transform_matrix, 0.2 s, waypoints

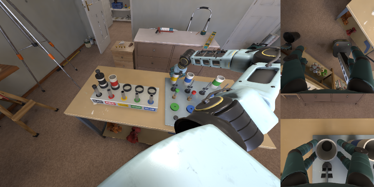R 420 -613 98, 30 -29 -91, -70 -71 0, 46, tips 19 -31 131, 19 32 131, -19 32 131, -19 -32 131. L 442 360 323, 0 0 -100, 0 -100 0, 112, tips 19 66 131, 19 -66 131, -19 -66 131, -19 66 131. Base. Head -35 52. Camera 114 -45 590, 50 -36 -79, -58 -81 0
right matrix: 0.645 -0.703 0.299 0.420 -0.640 -0.711 -0.292 -0.613 0.418 -0.003 -0.908 0.098; gripper: 0.046; thumb: 0.019 -0.031 0.131; index: 0.019 0.032 0.131; middle: -0.019 0.032 0.131; ring: -0.019 -0.032 0.131
left matrix: 1.000 0.000 -0.002 0.442 0.000 -1.000 0.000 0.360 -0.002 0.000 -1.000 0.323; gripper: 0.112; thumb: 0.019 0.066 0.131; index: 0.019 -0.066 0.131; middle: -0.019 -0.066 0.131; ring: -0.019 0.066 0.131
base: 0.000 0.000 0.000
head: -0.619 0.906

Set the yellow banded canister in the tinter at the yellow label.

right matrix: 0.645 -0.703 0.300 0.420 -0.639 -0.711 -0.293 -0.612 0.419 -0.003 -0.908 0.095; gripper: 0.038; thumb: 0.019 -0.027 0.131; index: 0.019 0.027 0.131; middle: -0.019 0.027 0.131; ring: -0.019 -0.027 0.131
left matrix: 1.000 0.000 -0.001 0.442 0.000 -1.000 -0.001 0.360 -0.001 0.001 -1.000 0.324
